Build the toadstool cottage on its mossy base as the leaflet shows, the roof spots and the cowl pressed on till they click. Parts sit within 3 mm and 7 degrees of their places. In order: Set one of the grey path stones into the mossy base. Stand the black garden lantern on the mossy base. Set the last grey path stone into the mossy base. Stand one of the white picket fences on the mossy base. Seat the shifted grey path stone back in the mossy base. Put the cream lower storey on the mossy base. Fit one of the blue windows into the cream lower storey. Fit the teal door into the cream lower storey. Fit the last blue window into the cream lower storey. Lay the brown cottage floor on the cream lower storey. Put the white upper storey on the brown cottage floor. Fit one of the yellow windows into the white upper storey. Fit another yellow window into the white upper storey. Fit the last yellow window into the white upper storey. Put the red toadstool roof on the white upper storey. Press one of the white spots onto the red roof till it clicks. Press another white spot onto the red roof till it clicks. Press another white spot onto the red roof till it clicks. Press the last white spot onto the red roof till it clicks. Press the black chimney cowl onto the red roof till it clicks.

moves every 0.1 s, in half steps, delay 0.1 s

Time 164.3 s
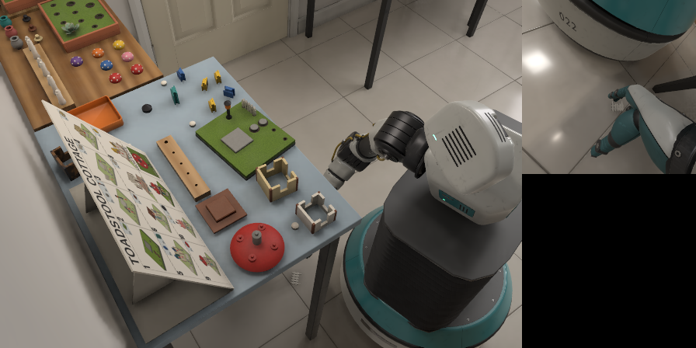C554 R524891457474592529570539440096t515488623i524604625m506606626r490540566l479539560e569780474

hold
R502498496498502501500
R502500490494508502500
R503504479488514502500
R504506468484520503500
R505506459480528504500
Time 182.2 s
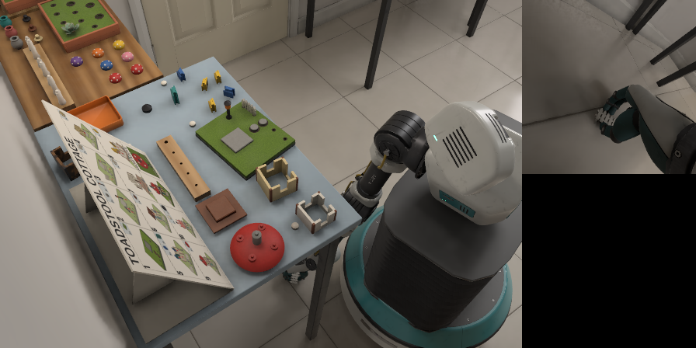C554 R524919436499600500402499518024t515529624i524569625m507567625r490540561l479540555e566793435

Rr499500502l500500502e496500483
Rt500498501i500501500m500502501r500500503l500500503
R503496500500500500500t500498501i500502500
Rr500500502l500500502
R503496500t500497501i500502500m500501500r500500502l500500502
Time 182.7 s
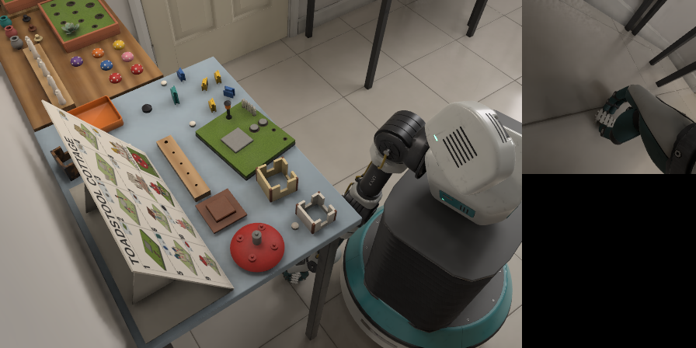C554 R524919435498600500402498518029t515525624i524569626m507569625r490541563l479540557e566793433

Rr500500502
hold
R500496500t500496501r500499501l500499501
Ri500499500
hold
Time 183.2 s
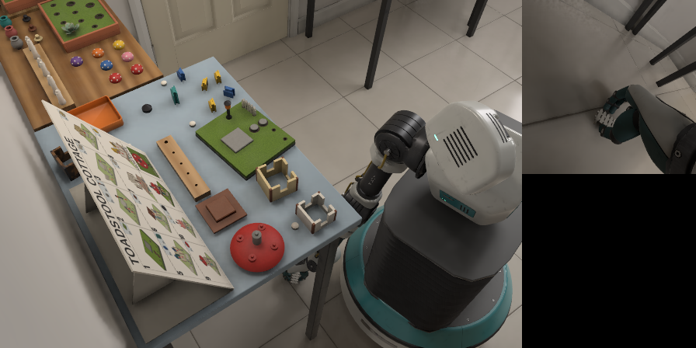C554 R524919435499600500402499518031t515525624i524571626m507570625r490541566l479539559e566793434

Rt500497500
hold
Rt500504500i500495500m500495500
Ri500494500
Ri500494500m500495500
Rt500506500i500493500m500494500
